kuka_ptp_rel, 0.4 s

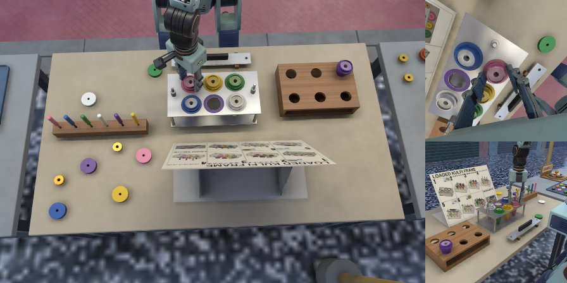R joints -17 26 -24 128 22 30 20, 400 -27 122, -1 1 -100, -69 -72 0, 50. Torso joints 405. Base. Camera 907 18 1022, -32 2 -95, 4 100 1

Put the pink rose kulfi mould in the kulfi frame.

PTP_REL {A1 0.23, A2 0.43, A3 0.31, A4 0.02, A5 0.34, A6 -0.40, A7 -0.29}
GRIP(64.6)
